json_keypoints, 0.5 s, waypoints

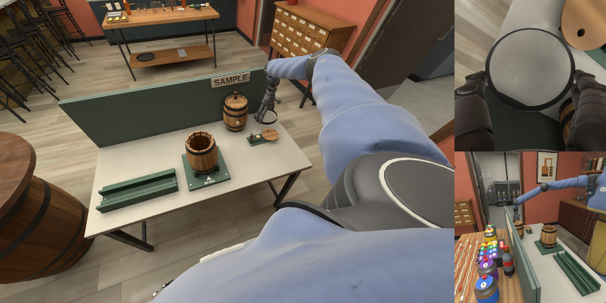R 843 -790 73, 1 0 -100, -32 95 0, 152, tips 0 -94 175, 15 93 177, -15 92 177. Base. Camera 125 -48 888, 54 -30 -79, -50 -87 0
{"arm": {"points": [842.6, -789.8, 192.7, 871.0, -871.7, 73.1, 815.7, -708.5, 72.3], "thumb": [0.0, -94.1, 175.4], "index": [15.2, 92.8, 176.8], "middle": [-15.2, 92.3, 176.5]}, "base": [0.0, 0.0, 0.000]}

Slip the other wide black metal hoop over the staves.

{"arm": {"points": [773.1, -740.1, 267.0, 799.7, -819.5, 146.3, 745.4, -659.0, 147.6], "thumb": [0.0, -67.3, 183.5], "index": [15.2, 68.9, 184.3], "middle": [-15.2, 73.7, 182.5]}, "base": [0.0, 0.1, 0.001]}
